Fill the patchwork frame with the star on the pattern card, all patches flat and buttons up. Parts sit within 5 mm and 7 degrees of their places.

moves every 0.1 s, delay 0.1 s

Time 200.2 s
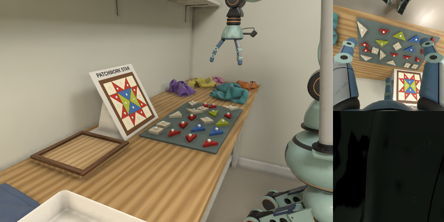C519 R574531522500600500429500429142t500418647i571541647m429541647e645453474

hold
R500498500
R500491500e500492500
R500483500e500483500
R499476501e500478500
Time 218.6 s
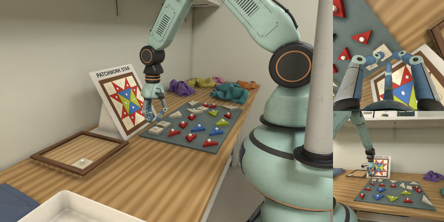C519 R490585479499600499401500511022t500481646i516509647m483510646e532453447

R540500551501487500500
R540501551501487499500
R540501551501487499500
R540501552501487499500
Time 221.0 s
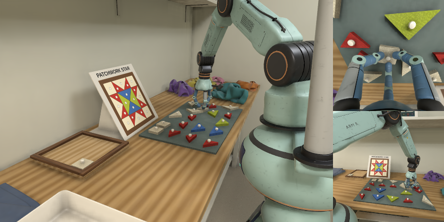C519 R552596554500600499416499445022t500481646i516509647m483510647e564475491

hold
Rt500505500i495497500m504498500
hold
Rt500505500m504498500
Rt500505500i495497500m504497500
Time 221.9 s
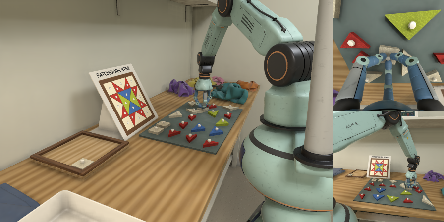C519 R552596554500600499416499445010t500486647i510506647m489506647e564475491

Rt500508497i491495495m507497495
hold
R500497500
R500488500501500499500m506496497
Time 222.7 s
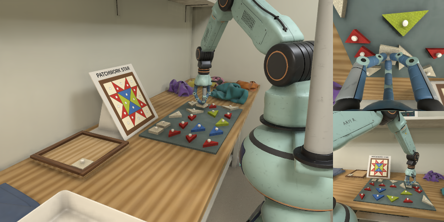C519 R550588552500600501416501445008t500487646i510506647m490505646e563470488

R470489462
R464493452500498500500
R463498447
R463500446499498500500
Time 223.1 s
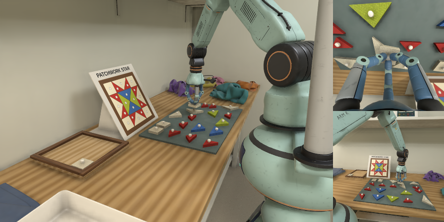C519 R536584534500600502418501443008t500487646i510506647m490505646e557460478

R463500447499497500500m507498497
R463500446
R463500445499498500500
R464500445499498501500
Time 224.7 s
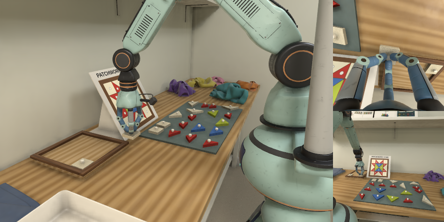C519 R465585446501600501426501433008t500488646i510507647m490506646e523457432

R461507497
R475512506
R488511508
hold
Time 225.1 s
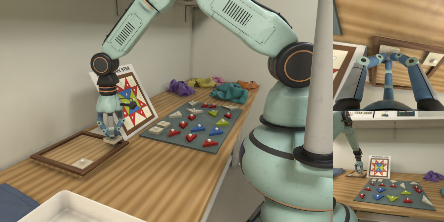C519 R451589445502600500427501432008t500488646i510507647m490506646e514467430

R499501502500499501500
hold
R500500500500500501500
hold
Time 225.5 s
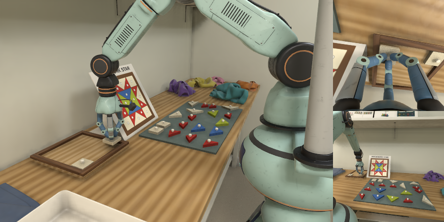C519 R450590446501600500427501432008t500488646i510507647m490506646e513469431

hold
R500501500500498500500
R499503501500497500500
R499506501
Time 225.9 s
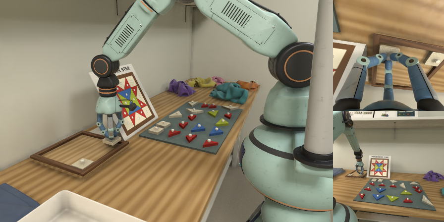C519 R450590446500600500428500430008t500488646i510507647m490506646e513468431

R500509500
R501509500
R501507500
R502505501t499505498i491494495m507498497
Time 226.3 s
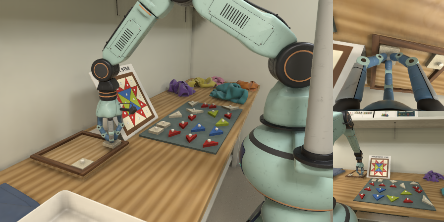C519 R450593446500600500429500430008t500488646i510507647m490506646e512470432

R502504501
R502503500
R501503500
hold
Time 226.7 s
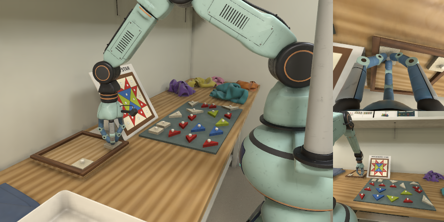C519 R451595447500600500429500430008t500488646i509506647m490506647e511471432

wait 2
Rt500503499i496497498m503499499
Rt500499500i500499500m501500500
Rt500498500i502501500m498501500
Rt500496500i504502500m497502500
Rt500494500i507504500m494504500
Rt500496500i507504500m494504500
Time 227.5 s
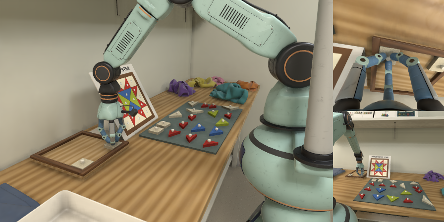C519 R451595447500600500429500430012t500485647i511507647m488507647e511471432

Ri507503500m494503500
hold
R499495500i502500500m499500500
R500487500i499499500m501499500
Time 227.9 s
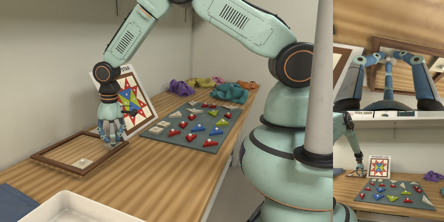C519 R451595447500600500429500430024t500481647i518511647m482511647e511471432

R503481501i498499500
R510480503500499500500
R520482508
R532485513500498499500
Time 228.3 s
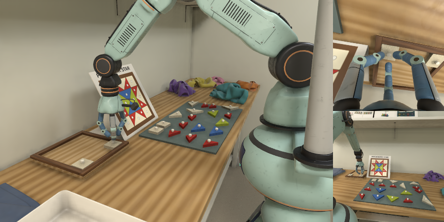C519 R453588447500600501429500429023t500481647i517510647m483510647e515466432

R543490521500498499500
R549495529500498500500
R550499536499497500500
R548500542499497499500
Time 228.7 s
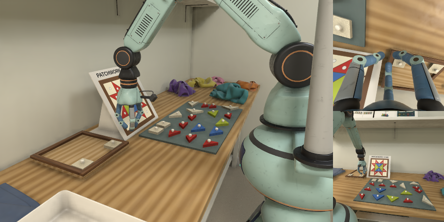C519 R470584455499600501431500427022t500481647i517510647m483510647e525456436

R544500547500497499500
R539500549501498499500
R535500552501498499500
R532500556500497499500
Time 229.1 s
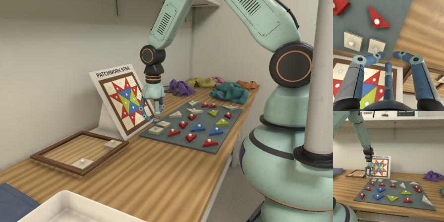C519 R490584475499600500434499425022t500481647i517510647m483510647e534452446

R528500556500497499500
R526500558501497499500
R524500559
R523500561501498500500
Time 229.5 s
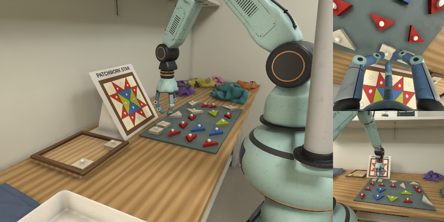C519 R503584499500600499438500422022t500481647i517510647m483510647e540454458

R522500561501497500500
R522501561501497499500
R522501560501497499500
R522500559500498500500
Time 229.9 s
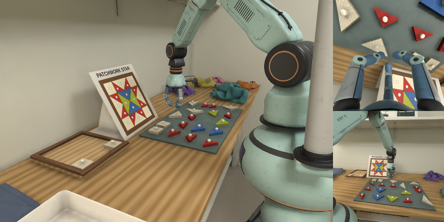C519 R514584525500600500441500419022t500481647i517510647m483510647e546461471

R522500559500498500500
R523501561501497500500
R525501559501497500500
R527500557501498500500
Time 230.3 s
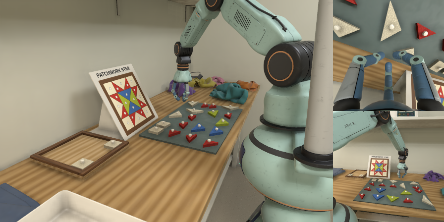C519 R525584551500600499444499417022t500481647i517510647m483510647e551472484

R528501553501498500500
R527503546501498500500
R522507535501498500500
R515511521
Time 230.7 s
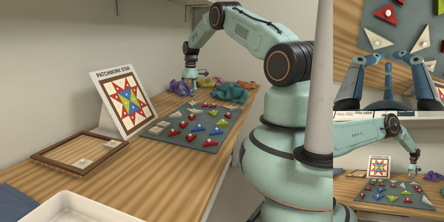C519 R537584573500600499447499415022t500481647i517510647m483510647e558488496

R508511511
hold
hold
hold
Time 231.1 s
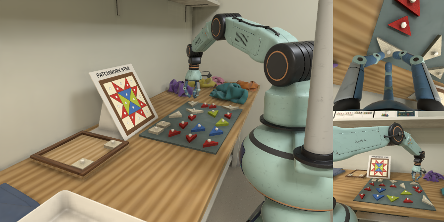C519 R542588579500600500448500415022t500481647i517510647m483510647e561496500

R500500500
R500504500
R499511500
R498516500
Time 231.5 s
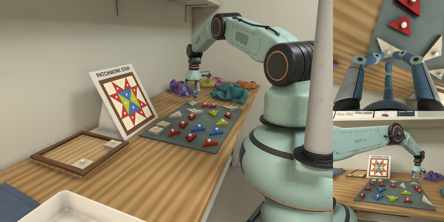C519 R542588579500600500448500415022t500481647i517510647m483510647e561496500

R499517500
R500514500
R500509500
hold
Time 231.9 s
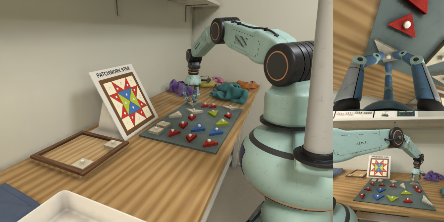C519 R541595579500600500448500415022t500481647i517510647m483510647e560500501

R500502500
R500501500
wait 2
Rt500505500i495497500m504497500
hold
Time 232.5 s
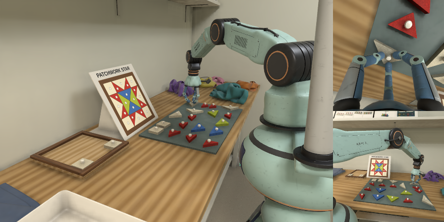C519 R541596579500600500448500415022t500481647i517510647m483510647e560501501

Rt500505500m504497500
Rt500505500i495497500m505498500
Rt500505500i495497500m505498500
Rt500500499i500499500m505498500
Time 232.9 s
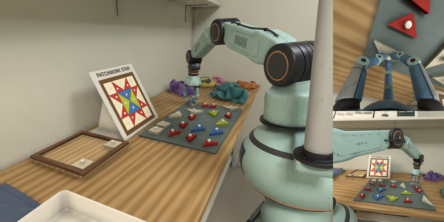C519 R541596579500600500448500415011t500487647i512507647m489507647e560501501

Rt500499499i500500499m505497500
Rt500505498i495497497m503498498
Rt500509497i490494495m506496496
Rm505497496
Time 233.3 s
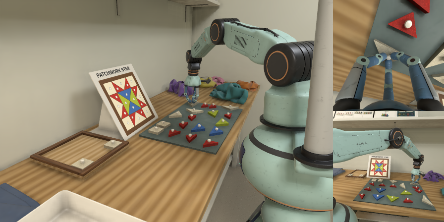C519 R541596579500600500448500415008t500487647i512507647m491505647e560501501

R500496500
R500488500m506496496
R498481497i492494496
R496479491500502500500
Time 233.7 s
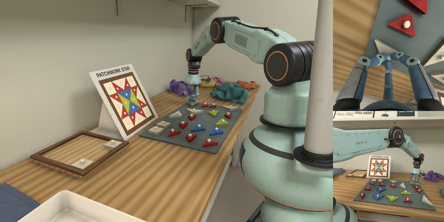C519 R541593579500600500448500415007t500489647i511507647m491505646e560499500

R491482481500504500500
R486484469500507500500
R480489457500510500500
R476494447500512500500
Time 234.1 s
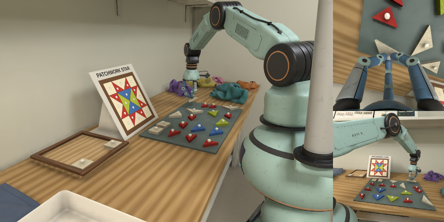C519 R536585569500600501441500419007t500488647i511507647m491505646e558486495

R475497442500513500500
R475499441499513500500
R474500441499513500500
R474500442499513500500
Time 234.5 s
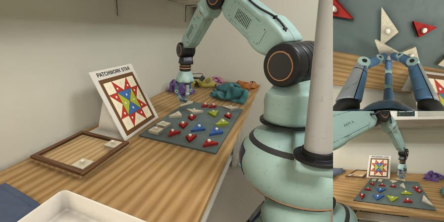C519 R525584545500600501427501432007t500488647i511507647m491505646e552469482

R474500441499513500500
R474500443499513500500
R473500443499513500500
R473500443499513500500
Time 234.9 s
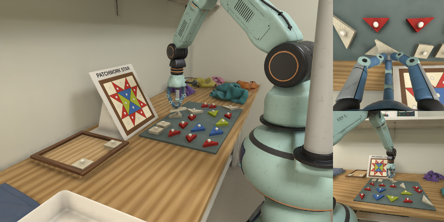C519 R513585519500600501414501448007t500488647i511507647m491505646e545460470

R472500443499513500500
R470500444500513500500
R469500444499513500500
R469500446499513501500i492493495m506497497
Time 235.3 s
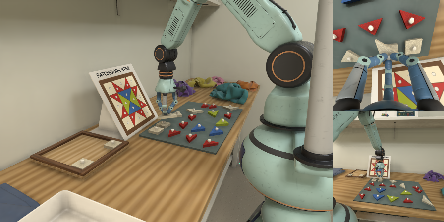C519 R499585495501600501406501466007t500488647i511507647m491505646e539455457

R467500445499514501500
R466500447499513500500
R463500449499513500500
R462501450500513501500
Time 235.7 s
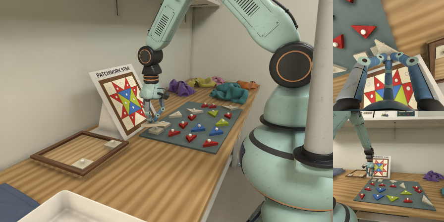C519 R484585472501600501401501485007t500488647i511507647m491505646e532454445

R459501451500513501500
R457500453499513500500
R455500455499514500500
R454501457500513501500
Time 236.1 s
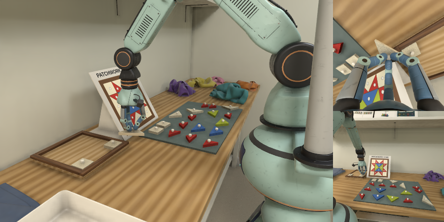C519 R466585451501600501400501505007t500488647i511507647m491505646e523457435

R452501459500513501500
R448500461499514501500
R447500465499513501500
R446501468500513501500
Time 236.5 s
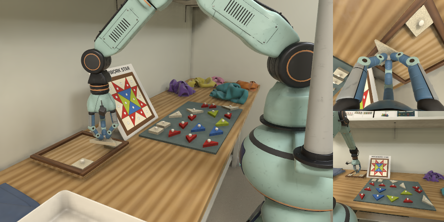C519 R444585434501600501403501525007t500488647i511507647m491505646e513467426

R447502471500512501500
R453504477500511501500
R463507484500509501500
R476511491500505501500
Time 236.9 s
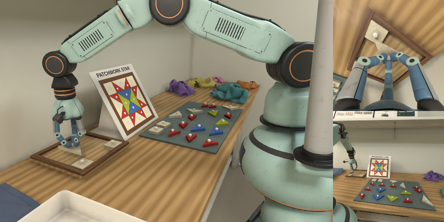C519 R423586423501600501409501542007t500488647i511507647m491505646e502485419

R487511495500502501500
R495506498500501501500
hold
hold
